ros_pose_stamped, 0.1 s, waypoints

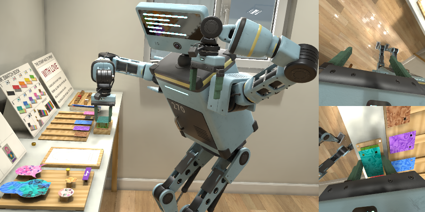R 412 -250 862, 0 1 -100, 86 -52 0, 53. L 327 338 1135, 0 0 -100, 0 -100 0, 110. Base. Camera 1059 1113 1378, -56 -78 -28, -82 56 7
right_pose: {position: {x: 0.4124, y: -0.2504, z: 0.8618}, orientation: {x: -0.870, y: -0.492, z: -0.002, w: 0.002}}
right_gripper: {position: 0.0532}
left_pose: {position: {x: 0.3269, y: 0.3382, z: 1.1348}, orientation: {x: 1.000, y: 0.000, z: 0.000, w: 0.001}}
left_gripper: {position: 0.1100}
base: {forward: 0.0000, left: 0.0000, turn_left: 0.000}

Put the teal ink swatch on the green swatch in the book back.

right_pose: {position: {x: 0.4124, y: -0.2503, z: 0.8587}, orientation: {x: -0.872, y: -0.489, z: -0.002, w: 0.005}}
right_gripper: {position: 0.0487}
left_pose: {position: {x: 0.3269, y: 0.3384, z: 1.1346}, orientation: {x: 1.000, y: 0.000, z: 0.000, w: 0.001}}
base: {forward: -0.0002, left: 0.0001, turn_left: 0.000}
